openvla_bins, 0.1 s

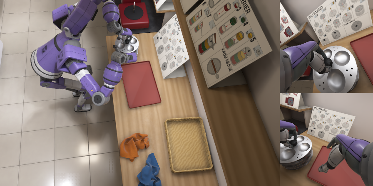R -74 -250 1627, -18 4 98, 96 -21 18, 52, tips 14 1 125, 15 92 126, 6 44 74, -10 40 66. L -98 -400 1739, -7 43 90, -88 40 -26, 15, tips 16 -25 124, 15 -67 125, 7 -43 72, -10 -40 64. Base. Camera 1551, 7 -43 -90

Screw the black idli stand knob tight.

128 128 128 128 128 128 137 128 128 128 128 128 128 128 128 128 128 128 128 128 128 128 125 145 164 1 128 128 128 128 128 128 128 128 127 128 128 127 128 128 128
